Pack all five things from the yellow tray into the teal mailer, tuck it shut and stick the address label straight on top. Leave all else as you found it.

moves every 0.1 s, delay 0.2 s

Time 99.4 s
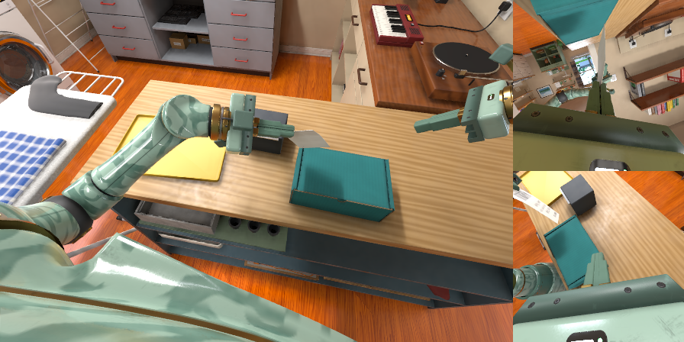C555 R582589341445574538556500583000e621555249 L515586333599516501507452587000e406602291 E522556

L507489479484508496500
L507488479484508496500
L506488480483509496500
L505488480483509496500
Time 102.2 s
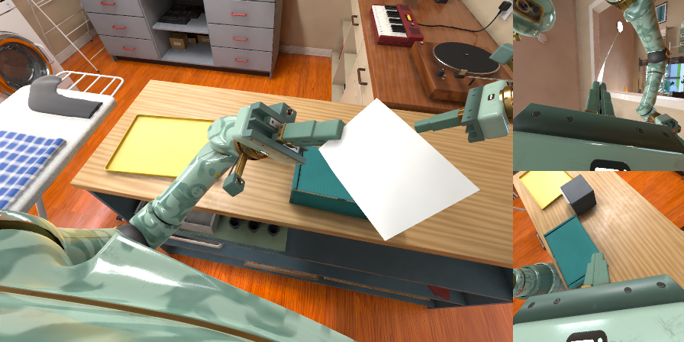C555 R582589341445574538556500583000e621555249 L519546296562438453573568507000e434614282 E522556

L498488501485511500500
L498489503484511500500e502501498
L498490504484511500500e495498505
L498491505485511500500e492496509
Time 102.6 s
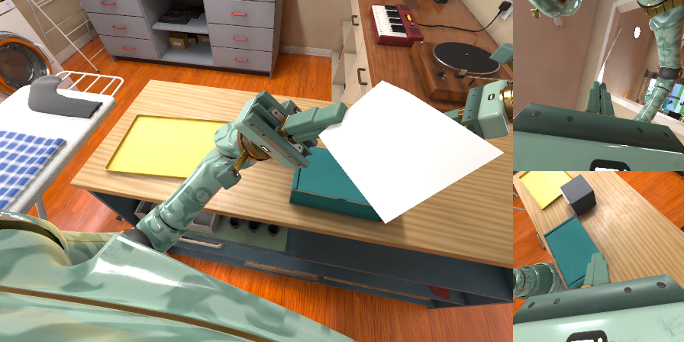C555 R582589341445574538556500583000e621555249 L518540297554426459572565477000e438615280 E522556

L499491505485511501500e492496510
L500492506485511501500e493496510
L500493507484511501500e493496510
L501494508484510501500e494496509
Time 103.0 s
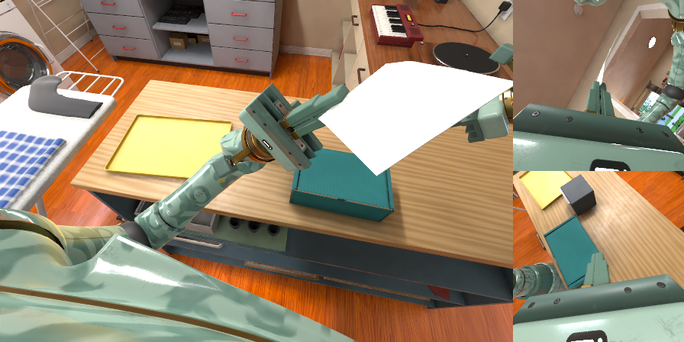C555 R582589341445574538556500583000e621555249 L518537299548418468565558451000e434614284 E522556

L501494508485510501500e495496509
L502495508485511500500e496495509
L502496509484511500500e496495510
L503497510484511501500e496496509
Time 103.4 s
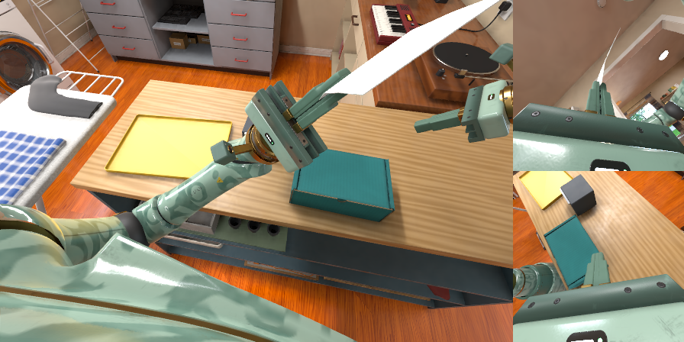C555 R582589341445574538556500583000e621555249 L518535302545414478557547432000e432612287 E522556

L503498510485511501500e497496508
L504499510485511501500e497495508
L505500510484510501500e497496508
L505501510484510501500e498496508
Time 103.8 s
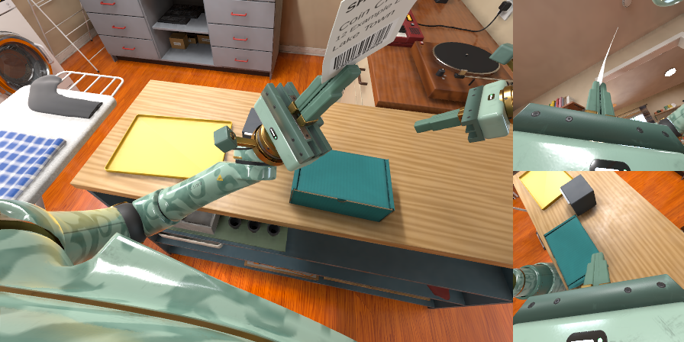C555 R582589341445574538556500583000e621555249 L519534307543410491544530415000e431610291 E522556

L506502510484510501500e498496508
L507503511484510502500e498495508
L507505511484511502500e498495508
L508506511484510501500e499496506
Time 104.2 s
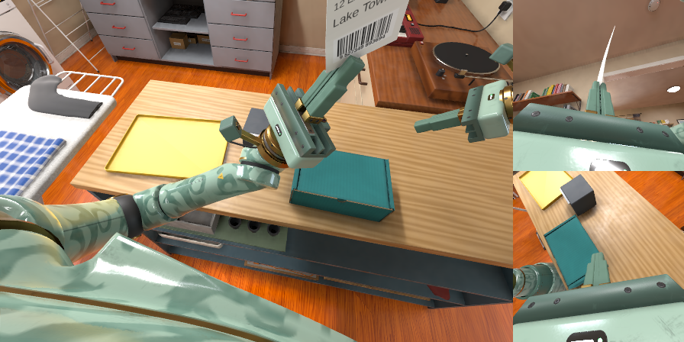C555 R582589341445574538556500583000e621555249 L522535311544411505530509405000e430608295 E522556

L508507511483510501500e501497505
L509508510483510502500e501498504
L510510510484510502500
L510511510484509502500
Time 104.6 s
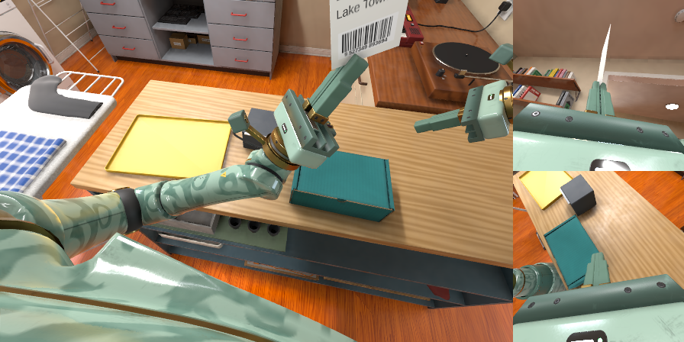C555 R582589341445574538556500583000e621555249 L525538316548414519515486402000e430606298 E522556

L510512509483509502500
L510513508483509502500
L510513507484508502500
L506509505490504502500
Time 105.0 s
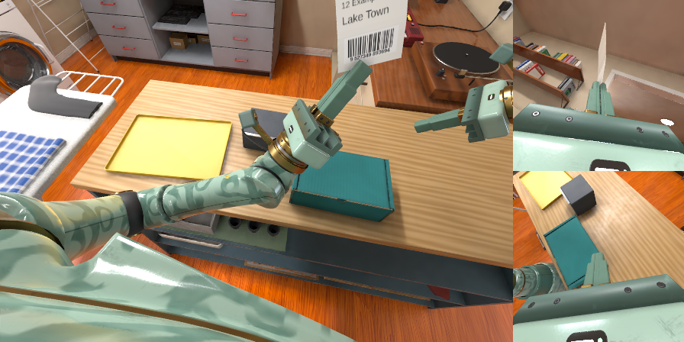C555 R582589341445574538556500583000e621555249 L530543320553422532502463407000e431607297 E522556

hold
hold
L500500499500500500500
L501501500499501500500
